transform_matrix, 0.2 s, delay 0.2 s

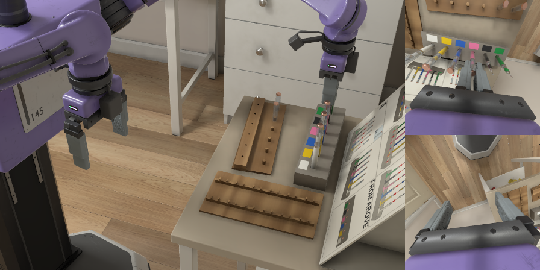R 331 -100 237, 0 0 -100, 0 100 0, 94. L 577 377 141, 1 0 -100, -20 98 0, 12. Base. Camera 874 -639 856, -41 66 -63, 85 52 -1
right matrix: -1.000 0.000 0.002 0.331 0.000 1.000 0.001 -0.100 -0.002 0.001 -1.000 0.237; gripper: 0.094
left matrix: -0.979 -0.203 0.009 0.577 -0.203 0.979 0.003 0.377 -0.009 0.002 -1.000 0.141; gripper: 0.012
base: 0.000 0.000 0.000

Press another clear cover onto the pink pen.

right matrix: -1.000 0.000 0.000 0.333 0.000 1.000 0.001 -0.099 0.000 0.001 -1.000 0.236
left matrix: -0.979 -0.202 0.004 0.578 -0.202 0.979 0.001 0.377 -0.004 0.001 -1.000 0.151; gripper: 0.000
